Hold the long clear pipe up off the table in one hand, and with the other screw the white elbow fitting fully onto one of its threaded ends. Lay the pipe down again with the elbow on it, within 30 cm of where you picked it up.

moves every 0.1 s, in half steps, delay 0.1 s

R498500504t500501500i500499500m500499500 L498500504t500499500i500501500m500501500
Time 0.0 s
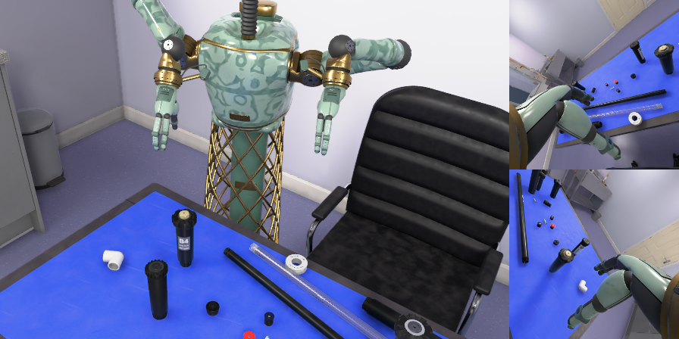C534 R452643495500600500482500402081t513490603i518589604m503590605e426575559 L539632482500600500519500598081t513510603i518411604m503411605e588601537

R490510497498500498500t500509501i500491501m500491500 L492498501500498500500t500491501i500509501m500509500
R479526486496498496500t500511501i500487501m500488500 L480494497502494502500t500489501i500513501m500512500
R468542478494496494500t500513501i500487501m500488500 L467490490504490504500t500487501i500513501m500512500
R456556469494496494500t500505500i500495500m500495500 L459486487506486504500t500495500i500505500m500505500
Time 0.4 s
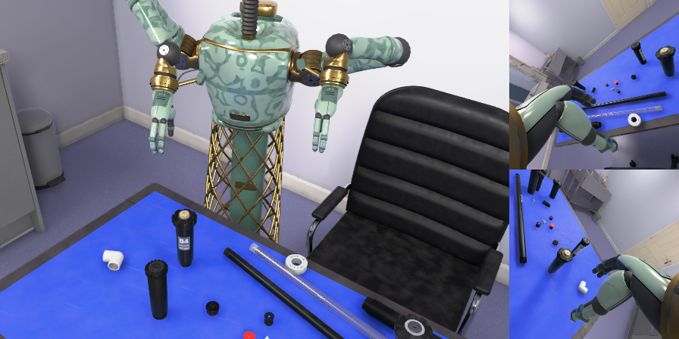C534 R450647492502600498483499402068t513499604i518578605m503580605e425576558 L537631481499600501515499599068t513501604i518422605m504420605e587599536

R449564462493496491500t500505500i500497500m500495500 L451484484508484507500t500495500i500503500m500505500
R447566460491494491500t500505500i500498500m500498500e455560463 L445482484507482509500t500495500i500502500m500502500
R447568460491494491500t501517499i500489499m500494499 L441480484507480509500t501483499i500511499m500506499
R447570462491496491500t500505500i500497500m500498500 L441480484508480507500t500495500i500503500m500502500
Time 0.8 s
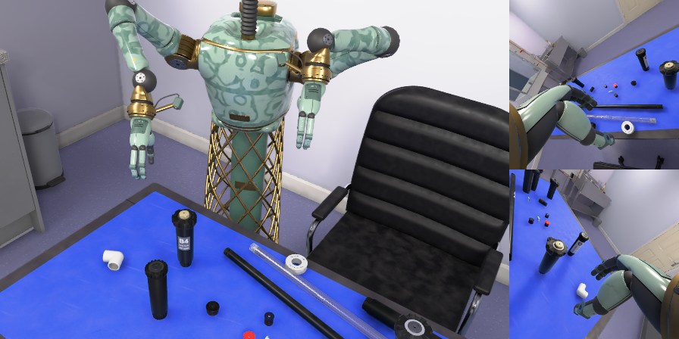C534 R439661483509599493487495401055t513506605i518573606m503575605e418585551 L526628477493600507503493600055t513494605i518427606m504426605e577591530

R447570462491496491500t500497500i500502500 L443480482508480507500t500503500i500498500
R447568460491496491500 L445482484507482509500
R449568460491494491500 L451484484505484508500
R451566460491494491500 L459486487504484506500
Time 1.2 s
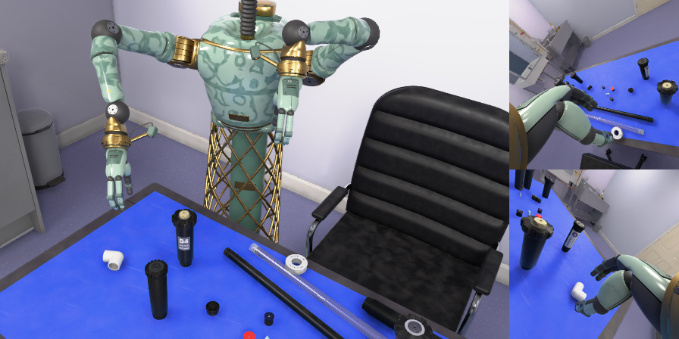C534 R427677474516598488489490401053t513507605i518572606m503573605e409602546 L512623473487598512489487598053t513493605i518428606m504427605e563586525

R455562463491496491500 L467488490504486506500
R460554467490496493500t500499500 L473490492504490504500
R468544472492498493500 L478492494504492504500
R476534478494498496500 L482494497504494504500
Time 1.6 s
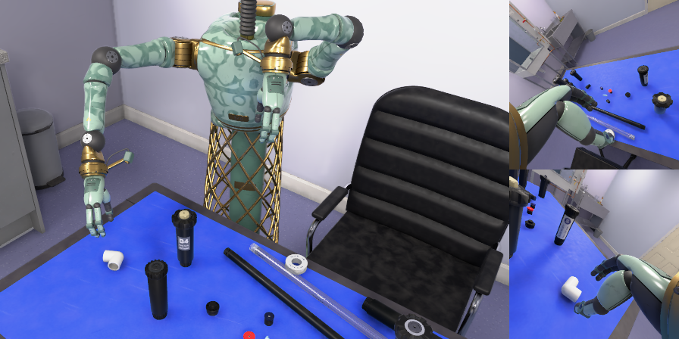C534 R417690466523596483493485401054t513506605i518573606m503573605e409616540 L504621470482597514480483596054t513494605i518427606m504427605e553584522

R487520487496498498500 L490496499502496502500
hold
hold
hold
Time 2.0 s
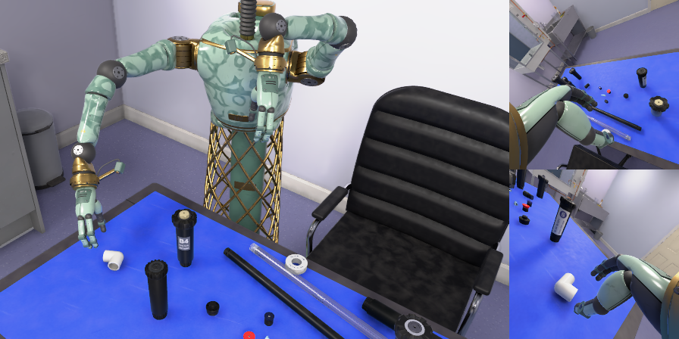C534 R414694463525595482493483402054t513506605i518573606m503573605e413623536 L502620469481597515477481596054t513494605i518427606m504427605e549584521

hold
hold
hold
R505500508 L506502502
R505498508
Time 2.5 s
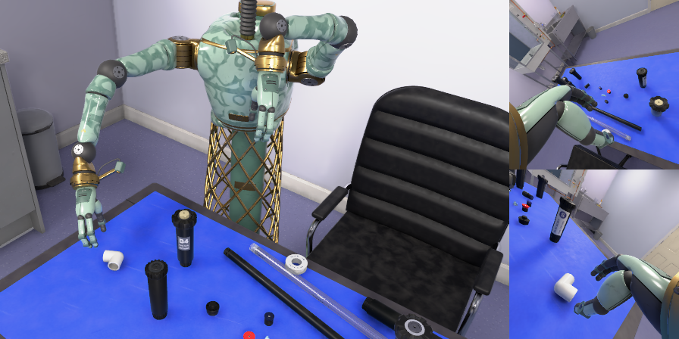C534 R414694463525595482493483402054t513506605i518573606m503573605e413623536 L502620469481597514477481596054t513494605i518427606m504427605e549584521

hold
R504498506
hold
R504500504t500502500i500498500m500497500
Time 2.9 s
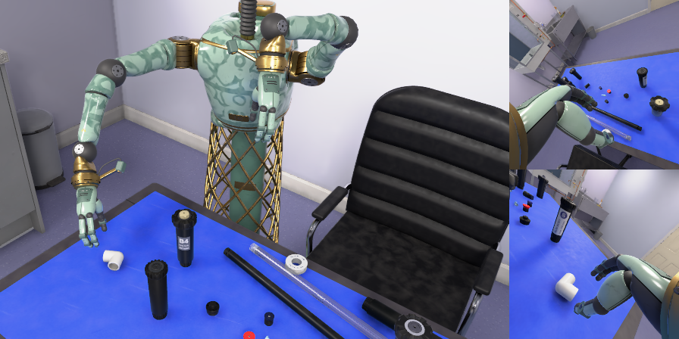C534 R414694463525595482493483402054t513506605i518573606m503573605e412623536 L502620469481597514477481596054t513494605i518427606m504427605e550584521

R508514503t500504500i500496500m500495500
R514534499t500504500i500496500m500495500
R518546497t500504500i500496500m500495500
R518548495t500504500i500495500m500495500
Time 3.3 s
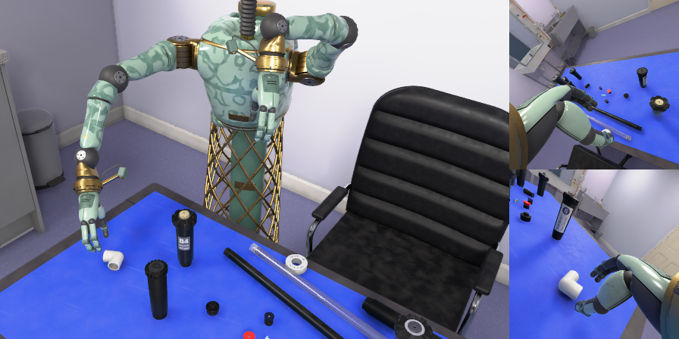C534 R416699462525595482493483402047t513509605i518569606m504568605e414627535 L502620469481597514477481596054t513494605i518427606m504427605e550584521

R516540497t500504500i500495500m500495500
R514530501t500504500i500495500m500495500
R510516503t500504500i500494500m500495500
Rt500504500i500494500m500495500
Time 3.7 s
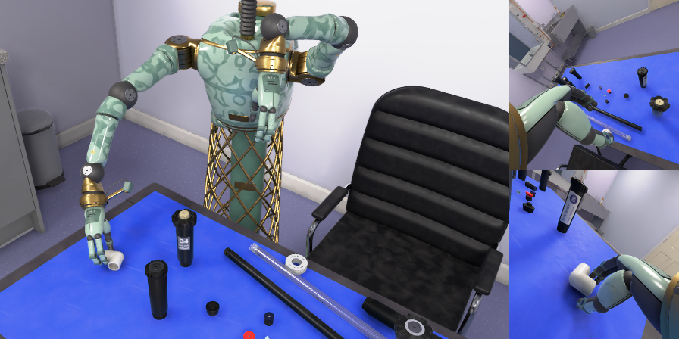C534 R418707460525595482493483402037t513513605i518563606m504562605e419636533 L502620469481597514477481596054t513494605i518427606m504427605e550584521

R506504506i500494500m500495500
Rt500505500i500494500m500495500
Rt500505500i500494500m500495500
Rt501506500i500494500m500495500
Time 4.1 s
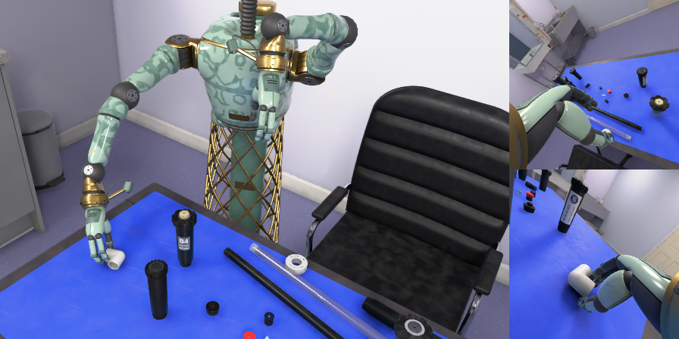C534 R418707461525595482493483402028t512515605i518556606m504556605e420637533 L502620470481597514477481596054t513494605i518427606m504427605e549584521

Ri500498500m500495500
Rt501502500m500495500
Rm500495500
Rm500494499
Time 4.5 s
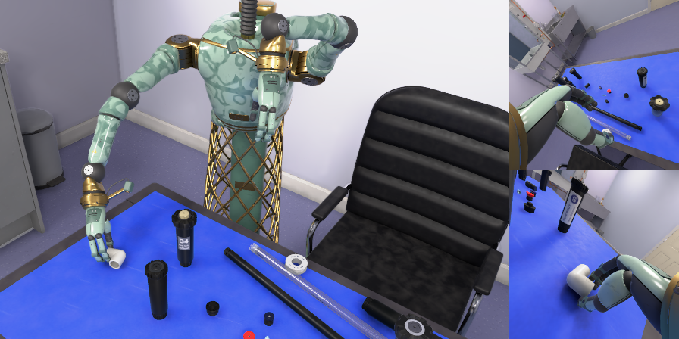C534 R418707461525595482493483402024t512515605i518554606m504550606e420637533 L503620469481597514477481596054t513494605i518427606m504427605e549584521

Rm500494500
Rm500495500
Rt501506499i500496499m500501500
Rt501511498i500493498m500500498
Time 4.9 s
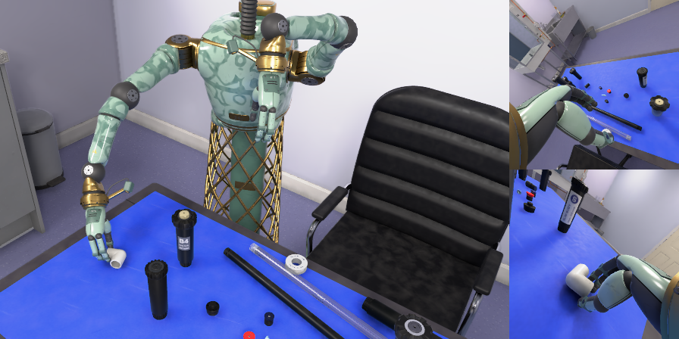C534 R418707461525595482493483402021t512515605i518554606m504544606e420637532 L503620469481597514477481596054t513494605i518427606m504427605e549584521

Rt502516497i500490497m500499498
Rt502518497i499490497m500497499
hold
Ri499489497
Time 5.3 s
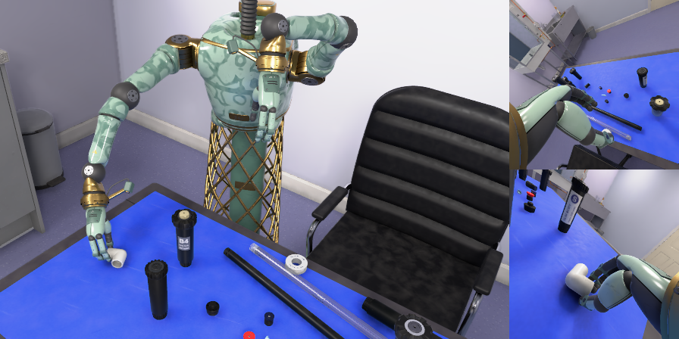C534 R418708461525595482493483402017t512518604i518553606m504543604e420637533 L503620469481597514477481596054t513494605i518427606m504427605e549584521

Ri499488496m500498499
R502500502
R502488502
R502468504498500500500
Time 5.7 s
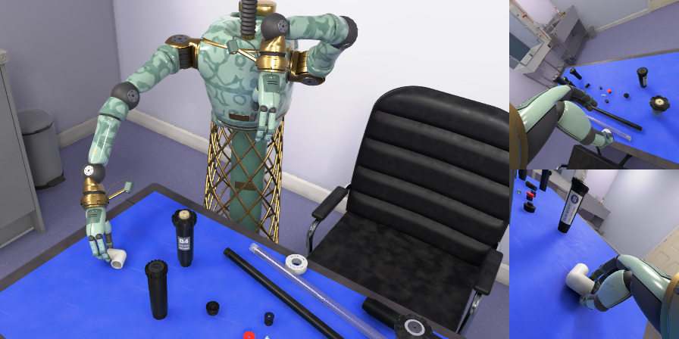C534 R419708461525595482493483402015t512519605i517553606m504541603e420637532 L503620469481597514477481596054t513494605i518427606m504427605e549584521

R505442510492498497500t502510498i500489497m500501501e458454519
R513418517484492495500t502506499i500492498m500503502
R526408524475484490500i500491497m500502501
R538410527463478487500t502508499i500490497
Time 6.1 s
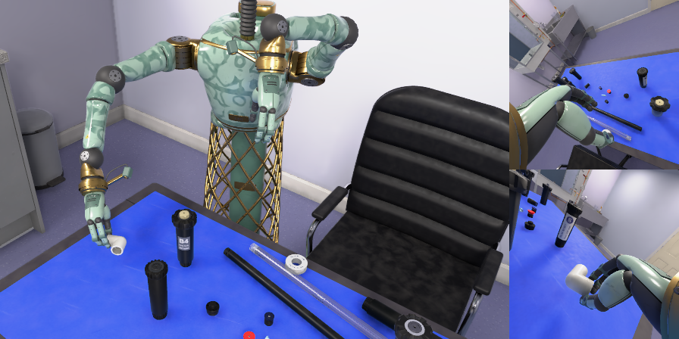C534 R420694461528593475497475403017t511519605i518554606m504542604e411628537 L502620469481597514478481596054t513494605i518427606m504427605e550584521

R548416526457476485500t502510498i500489497
R554424524455474483500t503513497m500499499
R561432521455472483500t503514497i499489496e486528529
R565436519455472483500t503515496i498487495m500498499
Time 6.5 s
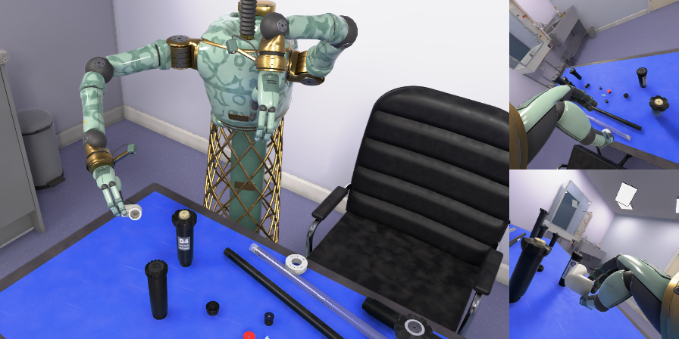C534 R430675466544577454509445417016t511519604i519553606m504542604e400628551 L502620469481597514478481596054t513494605i518427606m504427605e550584521

R573440519455474483500t503514497
R577444520455474483500
R583450518455474485500
R587454514455474485500 L502500504
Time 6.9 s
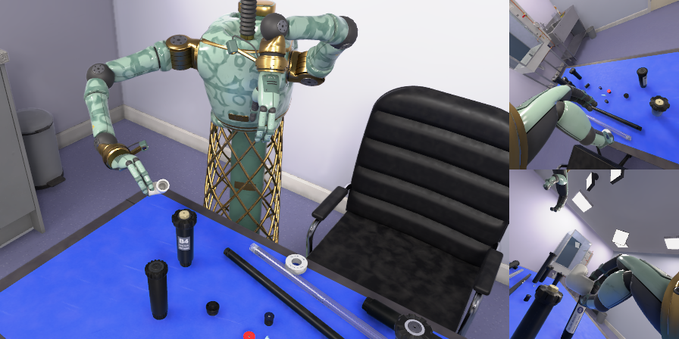C534 R446661469562553442515419443015t511519604i517553606m504541603e400634553 L502620469481597514477481596054t513494605i518427606m504427605e550584521

R591458513455472483500 L487510507
R593462511455474485500t503510498i500490497m500502501 L469522510
R587468510459476487500t503506499i500492498m500503501e554534452 L457530513
R579474510465478487500 L453532515
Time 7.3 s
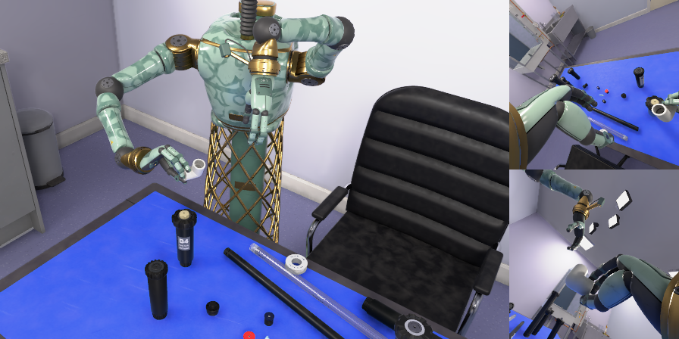C534 R467651470578525442513404477016t511519604i518553606m504541603e407639545 L498623470481597514477481596054t513494605i518427606m504427605e547584520

R568480509473484490500 L459526513
R554484506478488492500 L469520512
R532490504486492495500 L483512509
R514496505
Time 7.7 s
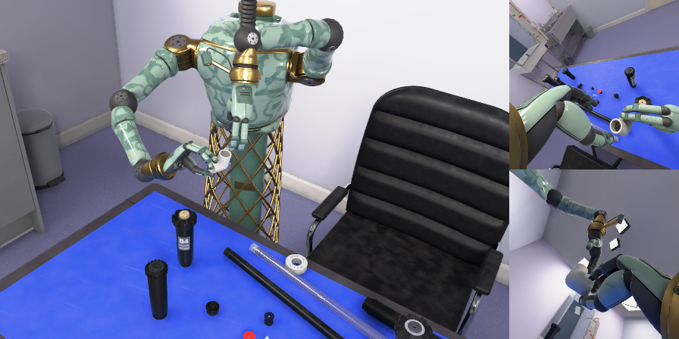C534 R480647471586508449508400498017t512518605i518553606m504544604e418644537 L489629472481597514477481596054t513494605i518427606m504427605e541585519

hold
hold
hold
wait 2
R500498502
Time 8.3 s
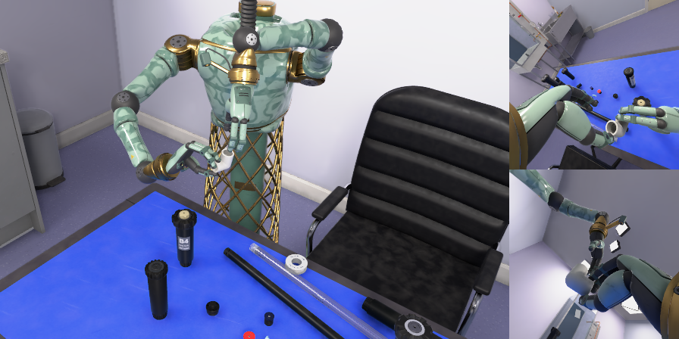C534 R481647471586507449508400499018t512518605i518553606m504544604e419644536 L489629472481597514477481596054t513494605i518427606m504427605e541586519

hold
R500500502
hold
hold
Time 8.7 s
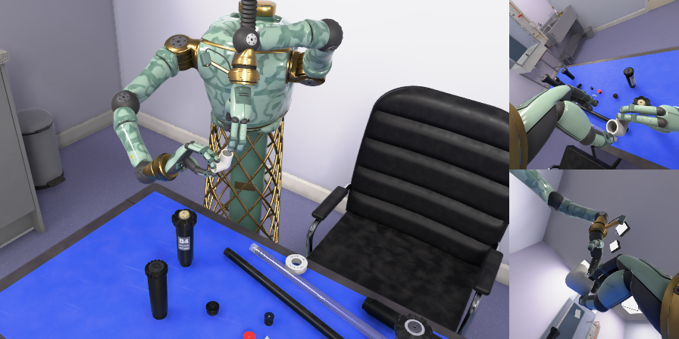C534 R480647471586507449508400499018t512518605i518553606m504544604e419644536 L489629472481597514477481596054t513494605i518427606m504427605e541586519

L503518508498500504500t500495500i500504500m500505500
L505536512495500508500
R504498504 L505542514497500508500i500504500m500505500
L501542514500500506500t500496500i500505500m500505500
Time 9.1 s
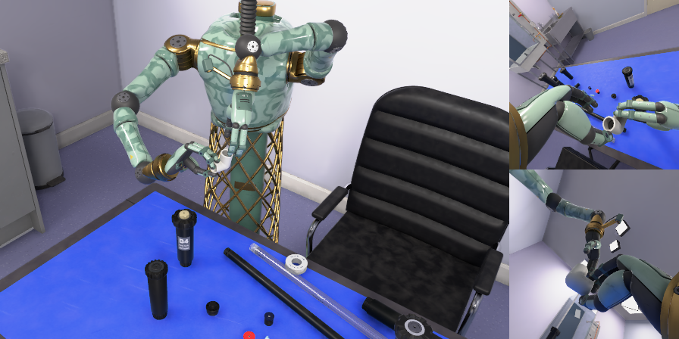C534 R480647471586507449508400499018t512518605i518553606m504544604e419644536 L489634474477597513478482596046t513490605i518431606m504431605e544586519

L497536510500502504500t500496500i500505500m500505500
L495528508t500496500i500505500m500505500
Lt500496500i500506500m500505500
L500504504t500496500i500506500m500505500
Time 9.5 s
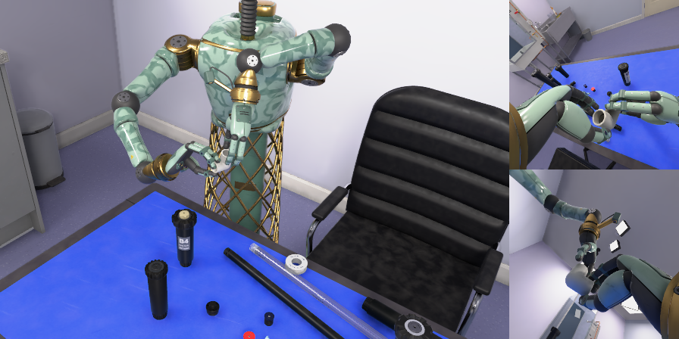C534 R480647471586507449508400498018t512518605i518553606m504544604e419644536 L488641475475596513479482596037t513486605i518436606m504437605e545588518

Lt500496500i500506500m500505500
Lt500495500i500506500m500505500
Lt500495500i500506500m500505500
Lt499495500i500506500m500505500
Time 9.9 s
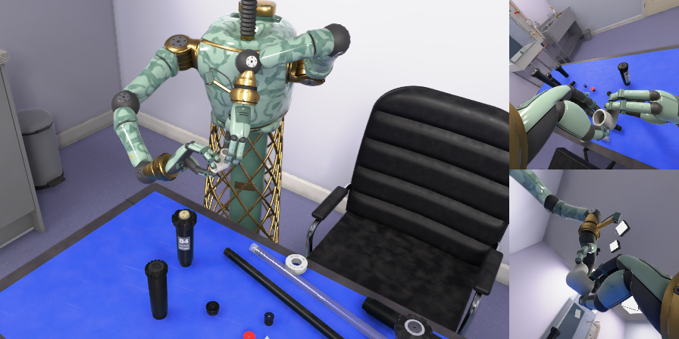C534 R480647471586507449508400499017t512518605i518553606m504544604e419644536 L488641475475596513479482596026t513481605i518443606m504443605e545588518

Lt499500500i500501500m500505500
Li500501499m500505500
Lt500496499i500505499m500501500
Lt501490498i500508498m500501499
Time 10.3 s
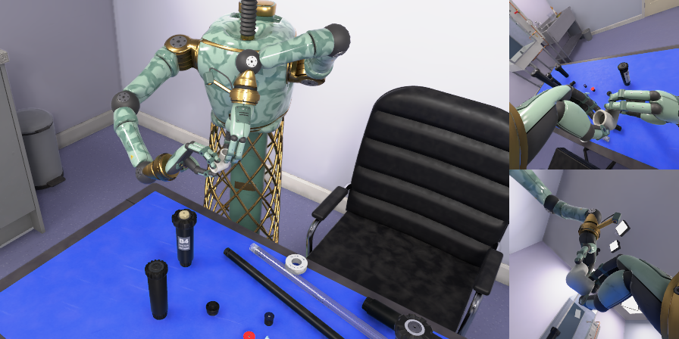C534 R480647471586507449508400499017t512518605i518553606m504544604e419644536 L488641475475596513479482596023t513482605i518444606m504448606e545588518

Lt501485496i500511497m500502498
Lt501485496i499511497m500503498
hold
Li499512497
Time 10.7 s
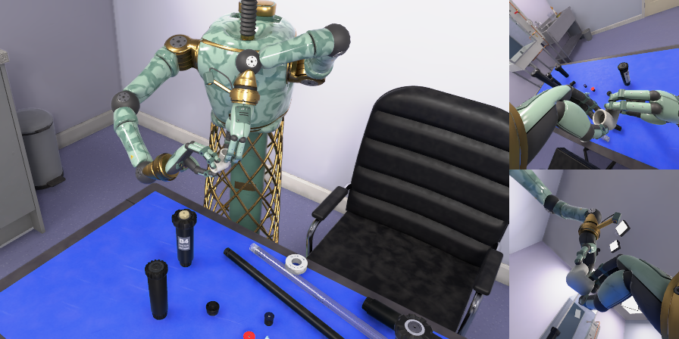C534 R480647471586507449508400499018t513518605i518553606m504544604e419644536 L488641475475596513479482596020t512479604i518445606m504448605e545588518

Lt502486497
hold
Rt500504500i500496499 Lt502489498i499510497m500502499
R500498504t500501500i500501500
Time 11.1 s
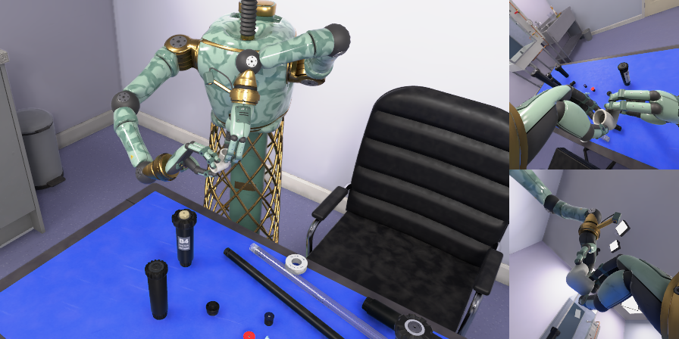C534 R480647471586507449508400498018t513518605i518553606m504544604e419644536 L488641475475596513479482596020t512479605i518445606m504448605e545588518

Rt500499500i500502500m500502500
Rt500498500i500503500m500503500
Rt500496499i500503499m500505500
R500498504t500493500i500509500m500513501
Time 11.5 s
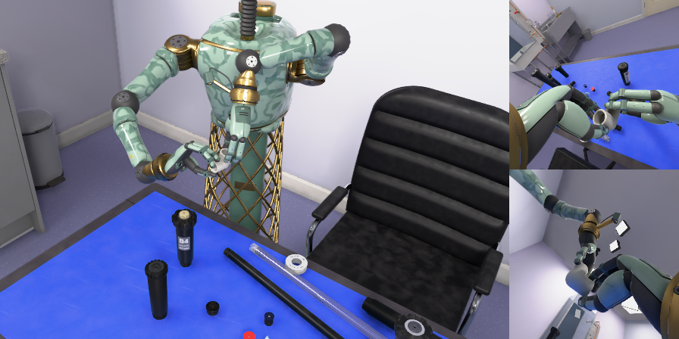C534 R480647471586507449508400498022t512516605i518556606m504546604e419644536 L488641475475596513479482596021t512480605i518445606m503448605e545588518

R493498510t500487499i500515499m500519501
R481498517t500489500i500515500m500522501 Lt502487497i500510497m500501500
R472500524502504494500t500495500
R474502532509510481500t500501500i500504500m500509500
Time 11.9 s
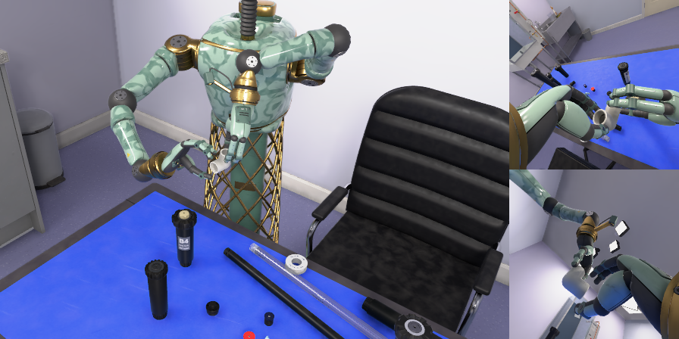C534 R477646473586507449507400498052t512504604i518571606m503567605e417644537 L488641475475596513479482596021t512480605i518445606m503448605e545588517

R490508531514516469500
R514512525517520459500e516558525
R533514518519522453500 L506500500498492502500
R539514515521524453500 L512504501498482506500t502486497i499511497m500502499
